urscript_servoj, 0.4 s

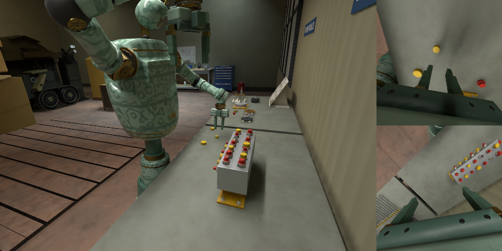R joints 142 59 -114 103 -110 131 -161, 382 -332 1383, 0 0 -100, 42 91 0, 110. L joints 15 61 -41 113 89 -86 -29, 318 294 946, -1 -23 -97, 100 -3 0, 33. Torso joints 494. Base. Camera 588 -859 1395, -36 87 -34, 93 37 -4
servoj([2.4747, 1.0343, -1.9923, 1.7901, -1.9132, 2.2860, -2.8138]) # right
rq_move(0) # right
servoj([0.2573, 1.0588, -0.7143, 1.9716, 1.5561, -1.5007, -0.5103]) # left
rq_move(179) # left
set_torso([0.494])
set_base([0.000, 0.000, 0.0000])

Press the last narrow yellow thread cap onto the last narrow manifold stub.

servoj([0.1554, 1.0822, -0.6983, 1.9086, 1.4880, -1.3581, -0.6098]) # left
set_base([0.000, 0.000, 0.0002])
